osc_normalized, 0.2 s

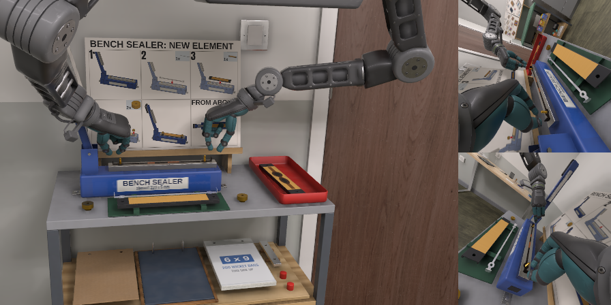R 263 46 116, 8 14 -99, 17 97 15, 1, tips 15 35 125, 16 58 126, 6 43 74, -10 40 66. L 257 307 114, 59 1 -80, -9 99 -6, 1, tips 15 -35 125, 16 -58 125, 6 -44 74, -10 -41 66. Base. Camera -1015 331 504, 93 -23 -29, -23 -97 4

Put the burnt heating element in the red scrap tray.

[0.007, 0.033, -0.019, 0.025, -0.055, 0.078, 0.97, 0.000, 0.000, 0.000, 0.000, 0.000, 0.000, 0.000, 0.000, 0.000, 0.000, 0.000, 0.000, 0.015, 0.014, -0.027, 0.017, -0.027, 0.003, 0.98, 0.000, 0.000, 0.000, 0.000, 0.000, 0.000, 0.000, 0.000, 0.000, 0.000, 0.000, 0.000, 0.000, 0.000, 0.000]
